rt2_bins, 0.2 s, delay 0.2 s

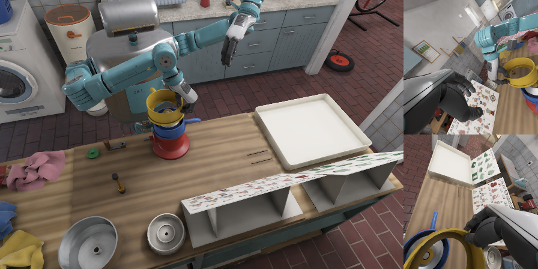R 469 29 1142, -25 -17 -95, 75 59 -30, 0, tips 14 41 124, 23 53 125, 6 54 125. L 497 201 1314, 10 -14 -98, -56 81 -18, 37, tips 15 -21 124, 24 -73 125, 7 -73 125. Base. Camera 1018 -246 1767, -51 35 -79, 52 85 4

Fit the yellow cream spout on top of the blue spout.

0 125 129 105 128 127 119 255 128 128 128 128 128 128 128 128 128 128 128 128 128 128 128 158 128 128 128 128 128 128 128 128 128 128 128 128
